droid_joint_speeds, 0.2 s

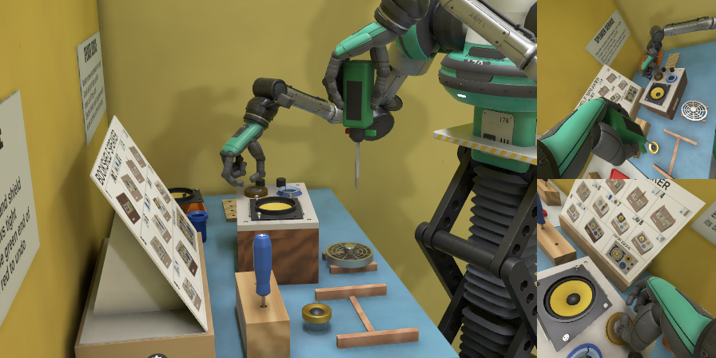R joints -1 32 9 115 38 -80 15, 436 -319 158, -8 19 -98, 99 -7 -9, 6, tips 18 31 106, 18 62 108, 7 44 72, -10 42 62, -21 39 56. L joints 67 35 -46 114 77 -87 6, 418 29 395, 0 0 -100, -48 88 0, 36, tips 17 -21 124, 22 -72 126, 4 -71 125, -13 -68 122, -28 -66 109. Torso joints 372. Base. Camera 1107 858 593, -50 -81 -30, -85 53 -2

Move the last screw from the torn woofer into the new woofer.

[-0.17, -0.02, 0.29, -0.08, -0.33, 0.09, 0.29, 0.93, 0.000, 0.000, 0.000, 0.000, 0.000, 0.000, 0.000, 0.000, 0.000, 0.000, 0.000, 0.008, -0.001, 0.001, 0.005, 0.00, 0.00, 0.00, -0.01, 0.00, 0.00, -0.01, 0.79, 0.000, 0.000, 0.000, 0.000, 0.000, 0.000, 0.000, 0.000, 0.000, 0.000, 0.000, 0.000, 0.000, 0.000, 0.000, 0.001, 0.000, 0.000, 0.00]
